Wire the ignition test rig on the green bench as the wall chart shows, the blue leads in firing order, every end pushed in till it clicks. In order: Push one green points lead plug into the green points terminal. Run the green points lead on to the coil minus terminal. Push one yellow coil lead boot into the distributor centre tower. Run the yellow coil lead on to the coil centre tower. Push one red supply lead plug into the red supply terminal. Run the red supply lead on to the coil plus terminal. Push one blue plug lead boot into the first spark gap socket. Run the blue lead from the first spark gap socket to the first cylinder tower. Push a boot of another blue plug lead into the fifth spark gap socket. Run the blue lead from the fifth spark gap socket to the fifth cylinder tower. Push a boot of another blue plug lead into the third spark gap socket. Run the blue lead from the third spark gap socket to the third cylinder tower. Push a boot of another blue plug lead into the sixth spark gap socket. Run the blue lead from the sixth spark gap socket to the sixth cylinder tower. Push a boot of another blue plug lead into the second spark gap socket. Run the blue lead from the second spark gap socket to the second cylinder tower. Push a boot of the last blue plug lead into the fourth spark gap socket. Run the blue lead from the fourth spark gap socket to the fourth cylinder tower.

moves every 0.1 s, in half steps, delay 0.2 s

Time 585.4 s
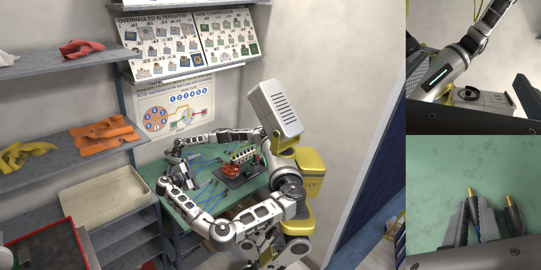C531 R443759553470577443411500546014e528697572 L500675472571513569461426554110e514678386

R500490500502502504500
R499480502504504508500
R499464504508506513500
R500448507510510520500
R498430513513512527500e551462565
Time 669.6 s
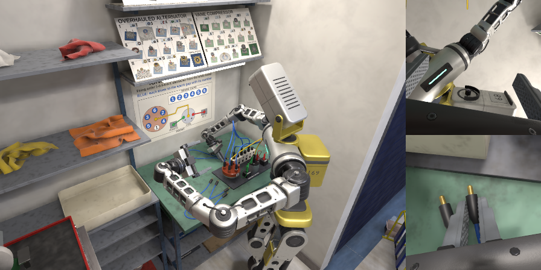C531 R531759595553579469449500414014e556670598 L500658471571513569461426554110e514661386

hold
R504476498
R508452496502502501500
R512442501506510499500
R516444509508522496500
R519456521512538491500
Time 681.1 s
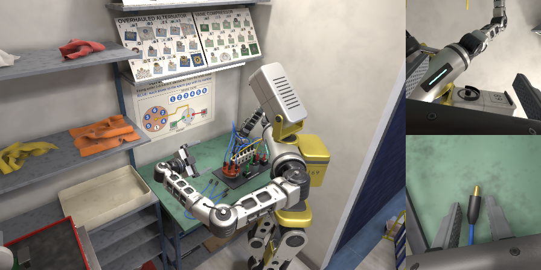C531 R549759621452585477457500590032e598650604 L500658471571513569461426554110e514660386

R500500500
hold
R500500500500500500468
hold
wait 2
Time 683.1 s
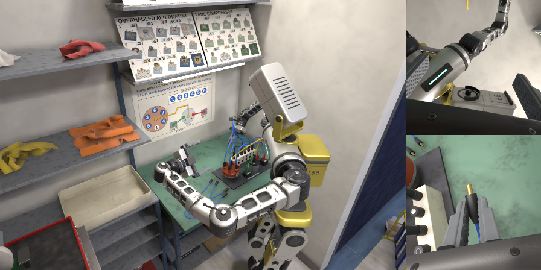C531 R541733613450568447446524581014e602644603 L500658471571513569461426554110e514660386

R463428460448480514500
R459426457447480511500
R457424453446480510500
R454424451447480508500
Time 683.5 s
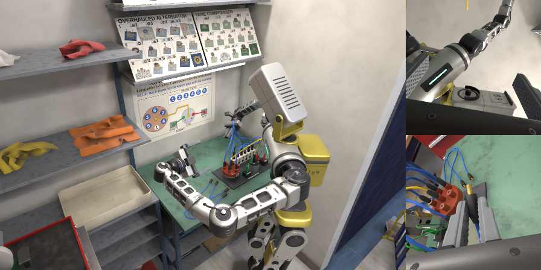C531 R535720606453542422434542563014e594650605 L500658472571513569461426554110e514660386

R448424446448480504500
R442424440450480500500
R437428434456480495500
R432434427464480488500
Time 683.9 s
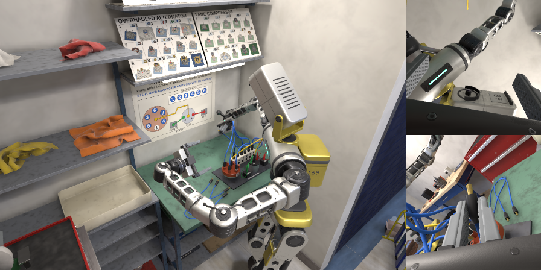C531 R523701594467502406424559528014e584657606 L500658472571513569461426554110e514660386

R428450422481482476500
R431470422498482466500
R442492430516484462500
R455508439530488460500
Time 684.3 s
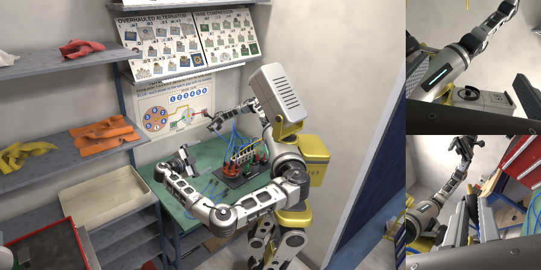C531 R508689578480485403431572503014e577660605 L500658472571513569461426554110e514660386

R468520452540490460500
R479528465543490459500
R487534473544492460500
R492536477546492462500
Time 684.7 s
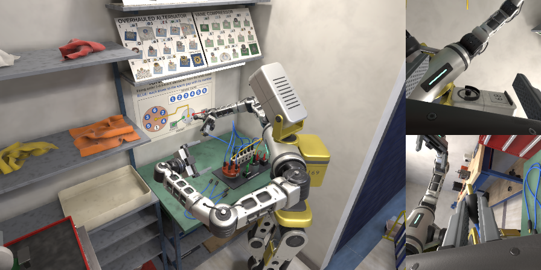C531 R500691566489512401454587516014e572659605 L500658472571513569461426554110e514660386

R499536482546490462500
R502538487543490462500
R507538490544490460500e464488491
R510538493544490461500e457486488
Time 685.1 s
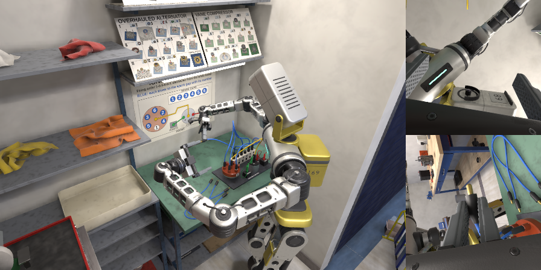C531 R499699562504545411478587543014e567658604 L500658472571513569461426554110e514660386

R514538495546490462500
R517540497545490459500
R520538500545490459500
R523536502543490459500
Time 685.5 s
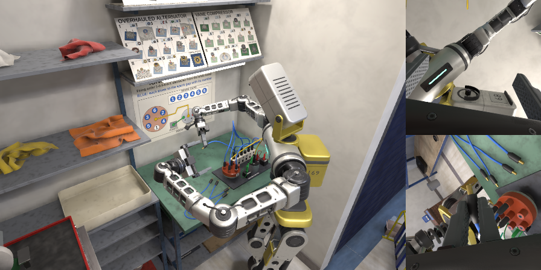C531 R501707560526568431497572569014e559656601 L500658471571513569461426554110e514660386

R526536505543490459500
R528536506544490458500
R532534507542490457500
R537534507540490455500
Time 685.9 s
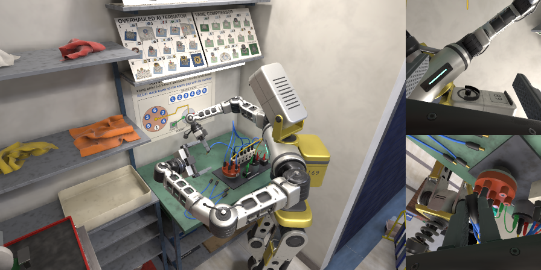C531 R505714561549574454509549587014e548656596 L500658472571513569461426554110e514660386

R538532509539492457500
R542530507536492462500
R549526504527494470500
R553520502518496479500
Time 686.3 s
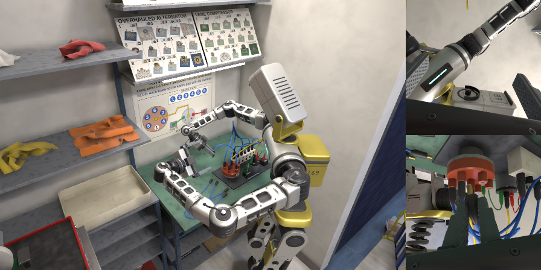C531 R514722563577561482513512598014e537659589 L500658472571513569461426554110e514660386

R557514497508500489500e516500515
R558510496502500497500
R552506494
R541504495
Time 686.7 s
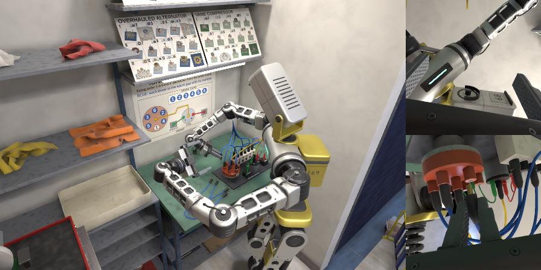C531 R526727563585552491511499599014e537661588 L500658472571513569461426554110e514660386

R522502497
R508502499
hold
hold
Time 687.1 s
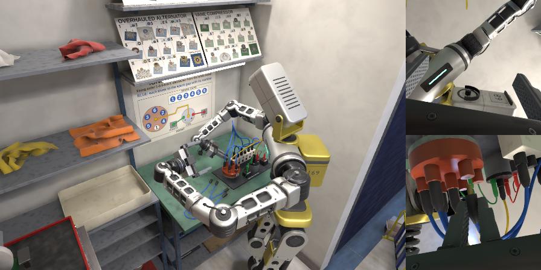C531 R533727562585553491511499599014e542661592 L500658472571513569461426554110e514660386

hold
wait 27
R478494503502498507500
R454488506507496515500
R434478508510492527500
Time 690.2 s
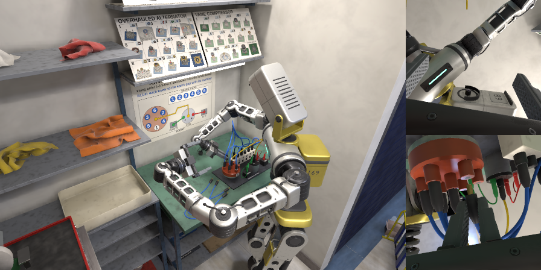C531 R533728562585552491511499599014e542661592 L500658472571513569461426554110e514660386

R424470511512490534500
R425458514515488541500
R430448518516486546500
R440440518514484548500
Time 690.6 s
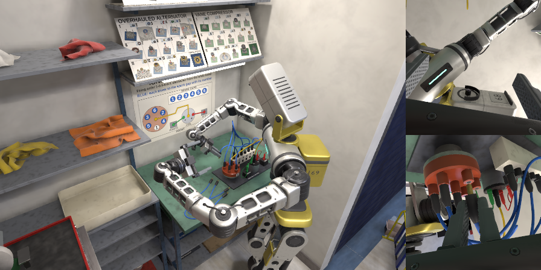C531 R520723564574567499507494600014e540656591 L500658472571513569461426554110e514660386

R445434514513486547500e525454513
R450426510513486547500
R451418506512486544500
R453414503511486543500
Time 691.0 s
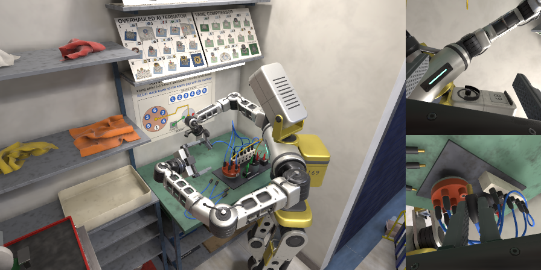C531 R507711567546588514500485599014e544647593 L500658472571513569461426554110e514661386

R454410498508486543500
R454404496508486543500
R453402493508486543500
R450408490508484543500
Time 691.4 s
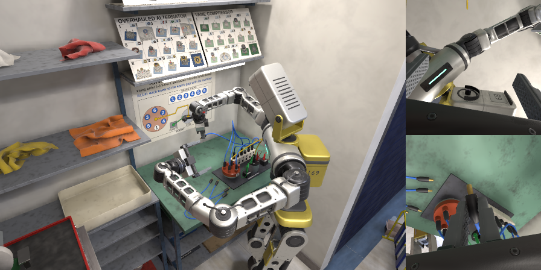C531 R497692568512596524496476597014e549641596 L500658472571513569461426554110e514661386

R446422490507484545500e513480502
R437454488503482547500e515492506
R433490490500482544500
R446522492499486532500
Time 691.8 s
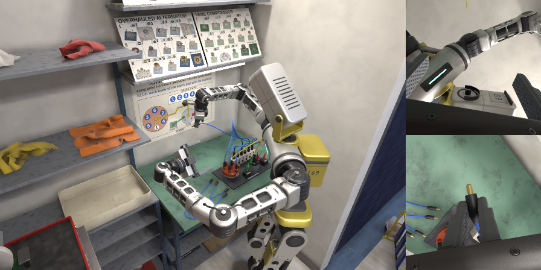C531 R486673566478593529494469595014e552636596 L500658472571513569461426554110e514660386

R463538493497490518500
R482528494497494508500
R494510498498498503500
hold
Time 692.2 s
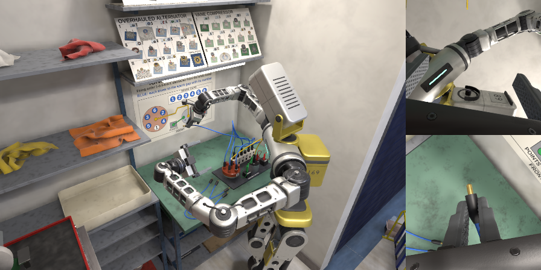C531 R475675565454585525492468594014e554639598 L500658472571513569461426554110e514660386

hold
hold
R503490520510498503500
R509480542518494506500
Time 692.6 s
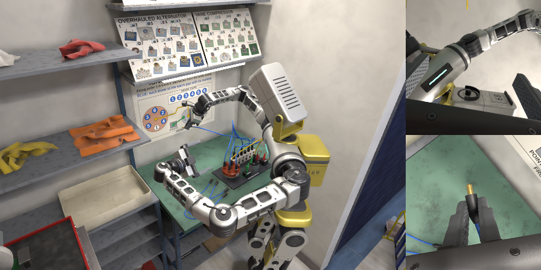C531 R474676564452584523491469595014e555639598 L500658472571513569461426554110e514660386

R516470566528490509500
R519462581536486512500
R525456591540484513500
R529452596543484512500
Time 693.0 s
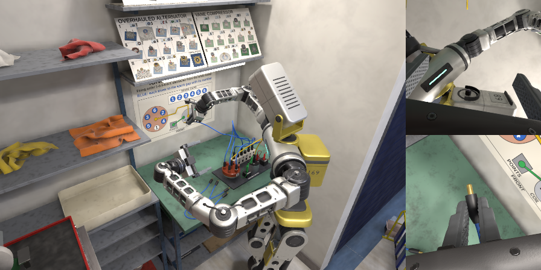C531 R476672575446577534488453588014e560641600 L500658471571513569461426554110e514660386

R533450597543484512500
R534452595543484512500
R535454588540486513500
R534456582538486513500
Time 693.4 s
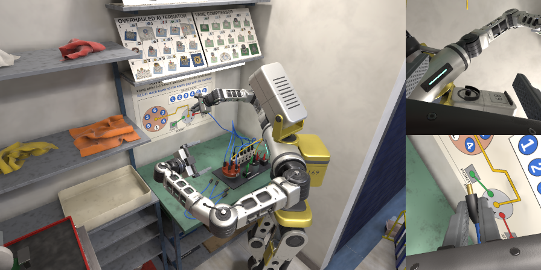C531 R483661595435559548484428567014e575648605 L500658471571513569461426554110e514660386

R530462570533488509500e568548496
R526470559527490507500e550542492
R519476544521492505500
R516482532516494505500
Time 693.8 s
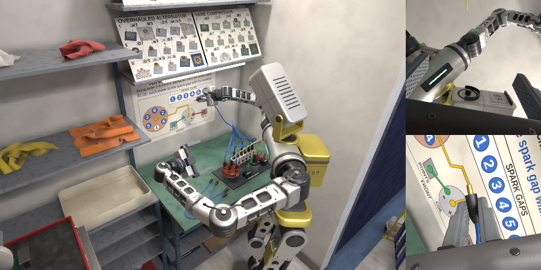C531 R490653612426539554485412544014e592658605 L500658472571513569461426554110e514660386

R508490516
hold
hold
R500500500
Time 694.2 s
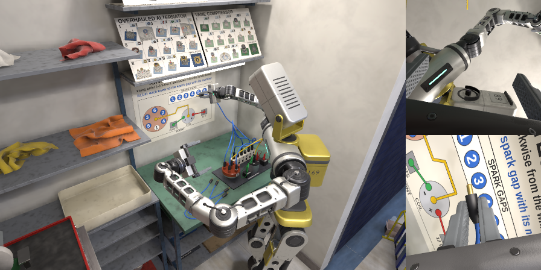C531 R493649618423532555486407535014e598663604 L500658472571513569461426554110e514660386

R502500501501500498500
R504500505509498494500
R506502509520496487500
R510502513527492480500
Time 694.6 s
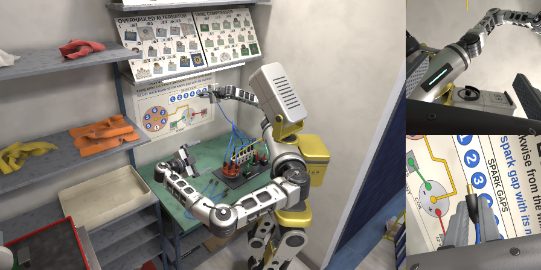C531 R493649618423532555485407534014e598663604 L500658472571513569461426554110e514660386

R514502515535490473500
R517502520542490467500
R519500524549488461500
R520502527555486456500e512504497
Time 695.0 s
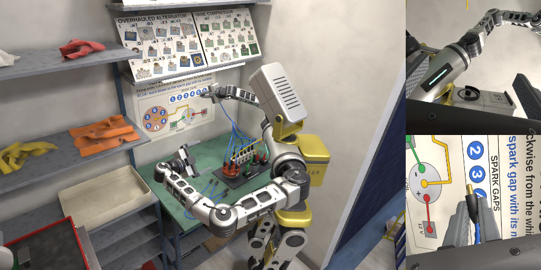C531 R495650621425532558468406512014e600663604 L500658472571513569461426554110e514660386

R523502529560484450500e512504497
R525502531560484445500e512500497
R525502531560482442500
R526502532561482441500
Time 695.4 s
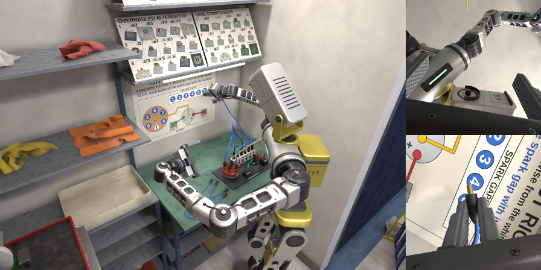C531 R500650627430532563440426471014e603663603 L500658472571513569461426554110e514660386

R526504532561482438500
R523502532558482438500
R525502531554484440500e515496496
R524502528548486446500
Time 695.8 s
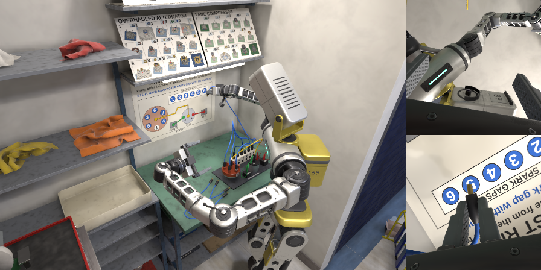C531 R505651634435533569424478439014e607662602 L500658472571513569461426554110e514660386

R519500524542486449500
R516500522539488454500
R516502519531490461500
R512502514524492468500
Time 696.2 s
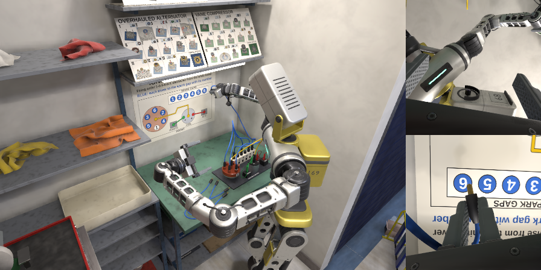C531 R510651639441532574433530433014e610660601 L500658472571513569461426554110e514661386

R507500510518494476500
R504500505510496487500
hold
R500500500
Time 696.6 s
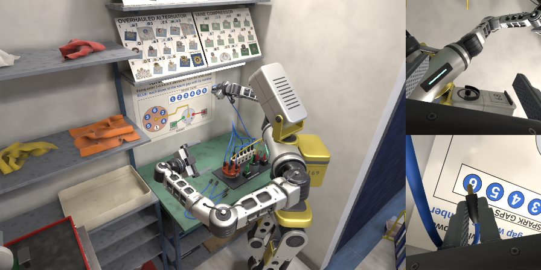C531 R513652642444532576445555436014e612658600 L500658471571513569461426554110e514660386

hold
R502500501500502500500
R512508511500508497500e497506500
R524516525499516492500
R537526537498524489500
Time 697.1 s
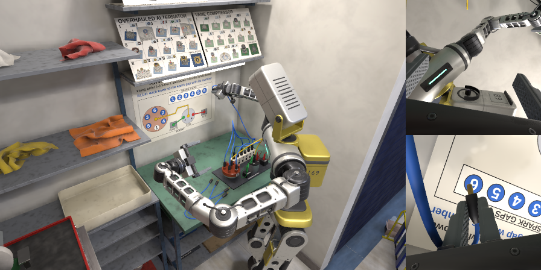C531 R513652643444532577445555437014e612658600 L500658471571513569461426554110e514660386

R548534546498532486500
R561540555497540483500
R570544560497546480500
R579548561498550479500
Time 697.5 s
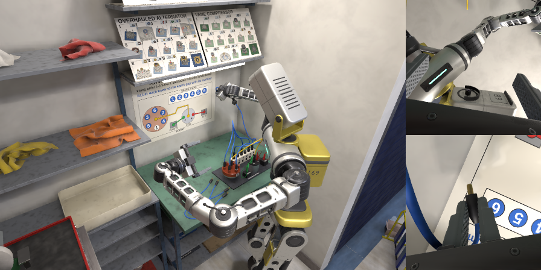C531 R522658651463537585439559448014e612657600 L500658471571513569461426554110e514660386

R586550561498554476500
R590550559496556475500e471474509 Le500500500
R591548555496558475500e466472509
R589544548498556476500e457480511
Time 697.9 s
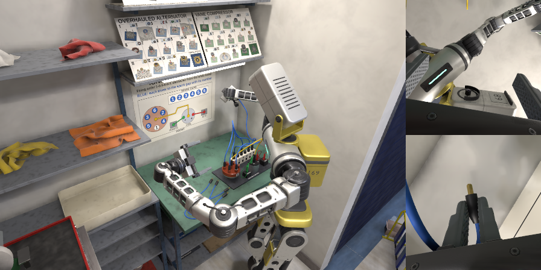C531 R540668665504542591434569471014e609654602 L500658471571513569461426554110e514660386

R583540542498556476500
R577536537497552478500
R570530530497548480500
R561524522497542483500
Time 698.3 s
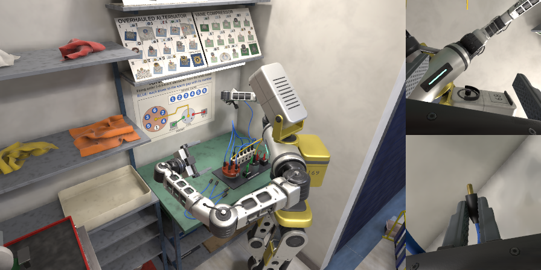C531 R558678675548539579441581497014e600650604 L500658471571513569461426554110e514660386

R550520517499534484500
R536514512500526487500
R527510507499520492500
R515506504498512496500
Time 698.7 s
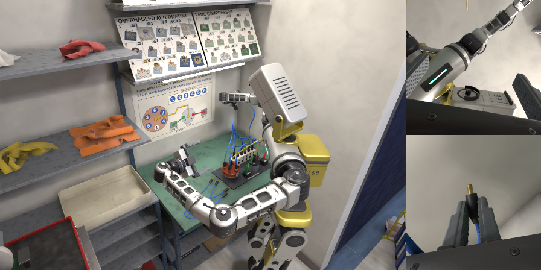C531 R571683680573532560453587512014e590653606 L500658472571513569461426554110e514660386

hold
hold
hold
hold
hold
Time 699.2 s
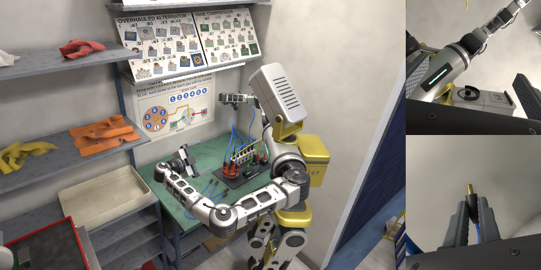C531 R573684680578530555456589514014e586654606 L500658471571513569461426554110e514660386

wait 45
R488498499502490507500
R475498497505482516500
R463496493508474523500
R454496488509470529500
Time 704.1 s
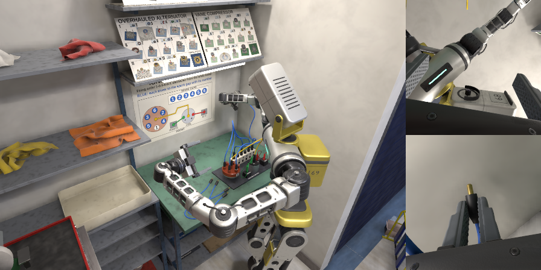C531 R572684680576531557454588514014e587653606 L500658472571513569461426554110e514660386

R445492484508466536500
R437490481509464542500e553498492
R432486474507464545500e550500490
R430486470506466546500e546500489
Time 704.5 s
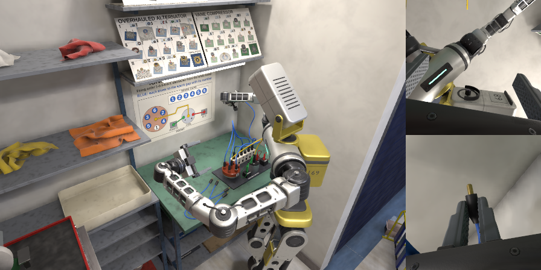C531 R563683678554541574434575507014e597650605 L500658472571513569461426554110e514660386

R428482466502470548500e537504490
R426480463498472550500
R427478458493474550500
R426478455490476550500
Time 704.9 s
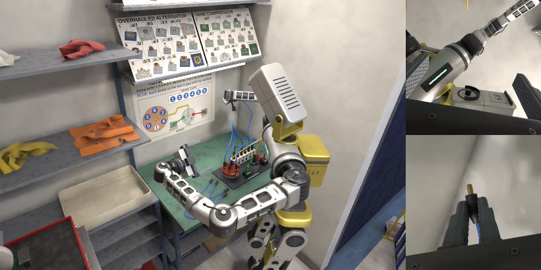C531 R548679672518550585413548490014e606651602 L500658471571513569461426554110e514660386

R426476453489478552500
R428474449486480552500
R429474448482482551500e506520495
R429476445480482550500e504522498
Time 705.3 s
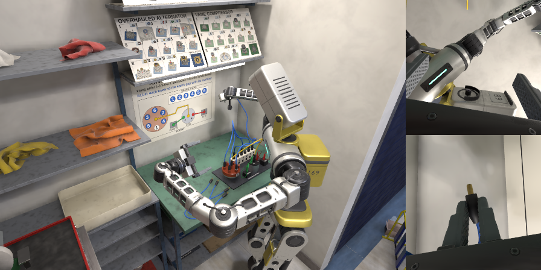C531 R531674662482555582405511472014e611653601 L500658472571513569461426554110e514660386

R428478442480484550500e504520498
R432480440479484549500
R434482438476484549500
R436486438476482549500
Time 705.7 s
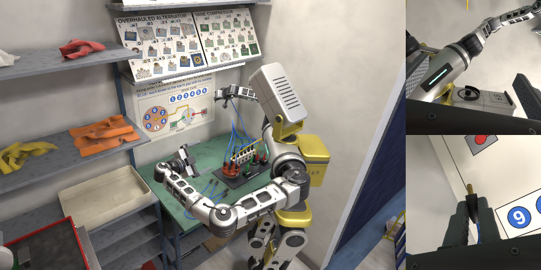C531 R516669650452553570412471461014e612657600 L500658472571513569461426554110e514660386

R439492438474482548500
R442500434474482545500
R444508434472482544500e498522499
R446516435469482542500e493528500
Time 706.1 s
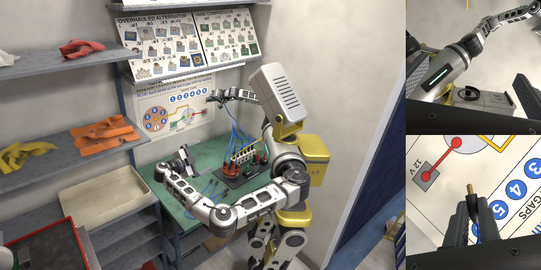C531 R502666637426541553435435460014e613659600 L500658472571513569461426554110e514660386

R448526436464486535500e486528502
R448530439460488530500e475528504
R448534446455494524500e470524507
R447532454451498519500
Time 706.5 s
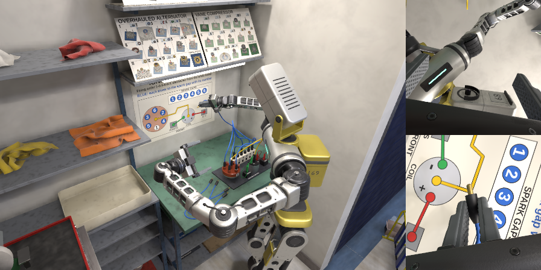C531 R490669623411527536463411473014e611665600 L500658472571513569461426554110e514660386

R448532459450504510500
R451534466449508502500
R453538470448510494500
R454542471449512485500
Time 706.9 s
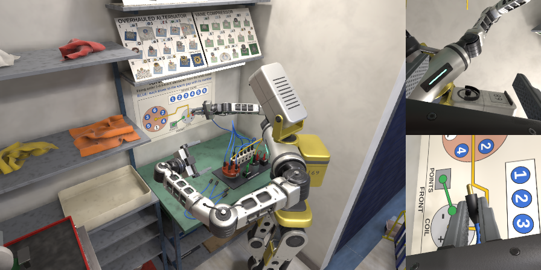C531 R479676612406524526477403505014e602668602 L500658472571513569461426554110e514660386

R457544473452514477500
R462546477456514472500
R469550477459512467500
R474552478462510464500e431460496 Le502500501
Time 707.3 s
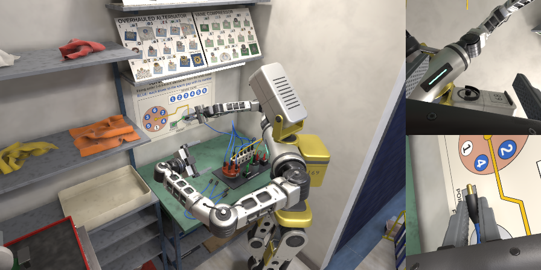C531 R469685606412542522470415543014e589659605 L500658472571513569461426554110e514660386

R477552481463510465500
R480558480463510465500
R481562481465514467500
R486574482465518469500e433494483
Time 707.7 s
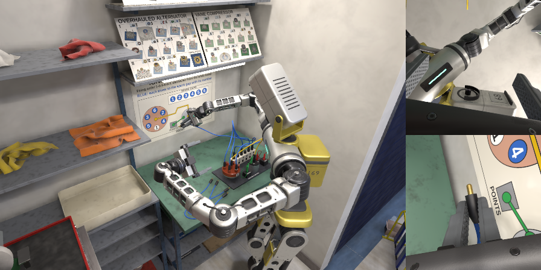C531 R463696602427567512456440567014e574650605 L500658472571513569461426554110e514660386

R489588484465522474500e439510482
R493602490465526479500e441522482
R494608491470530487500
R498614493473532493500
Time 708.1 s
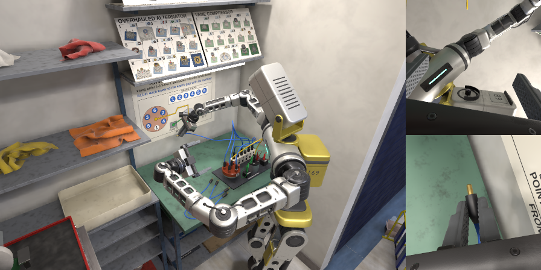C531 R460712598445584500456471585014e559648601 L500658471571513569461426554110e514660386

R500616497478532496500
R501612498483530500500
R503600500488524503500
R503582502492518504500
